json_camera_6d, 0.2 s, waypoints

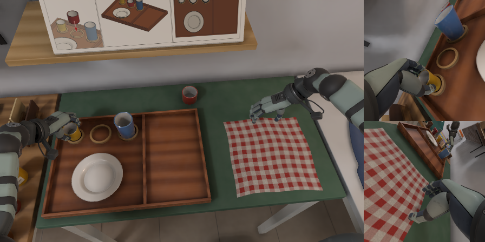R 277 -5 845, -1 54 84, -100 2 -2, 64, tips 12 1 104, 18 77 105, 3 77 105, -10 78 102. L -349 34 808, 6 41 91, -38 85 -36, 36, tips 13 -18 104, 18 -66 105, 3 -68 105, -11 -63 102. Base. Camera 755, 0 -54 -84
{"right": {"position": [0.277, -0.005, 0.845], "rotation": [0.028, 0.844, -0.535, -1.000, 0.019, -0.022], "gripper": 0.064, "thumb": [0.012, 0.001, 0.104], "index": [0.018, 0.077, 0.105], "middle": [0.003, 0.077, 0.105], "ring": [-0.010, 0.078, 0.102]}, "left": {"position": [-0.349, 0.034, 0.808], "rotation": [0.924, 0.321, -0.210, -0.378, 0.852, -0.363], "gripper": 0.036, "thumb": [0.013, -0.018, 0.104], "index": [0.018, -0.066, 0.105], "middle": [0.003, -0.068, 0.105], "ring": [-0.011, -0.063, 0.102]}, "base": [0.000, 0.000, 0.000]}

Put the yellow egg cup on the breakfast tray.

{"right": {"position": [0.277, -0.005, 0.845], "rotation": [0.028, 0.844, -0.535, -1.000, 0.019, -0.023], "gripper": 0.064, "thumb": [0.012, 0.001, 0.104], "index": [0.018, 0.077, 0.105], "middle": [0.003, 0.078, 0.105], "ring": [-0.010, 0.078, 0.102]}, "left": {"position": [-0.349, 0.037, 0.813], "rotation": [0.924, 0.321, -0.209, -0.378, 0.852, -0.361], "gripper": 0.023, "thumb": [0.013, -0.017, 0.104], "index": [0.018, -0.067, 0.105], "middle": [0.003, -0.069, 0.105], "ring": [-0.011, -0.064, 0.102]}, "base": [0.000, 0.000, 0.000]}
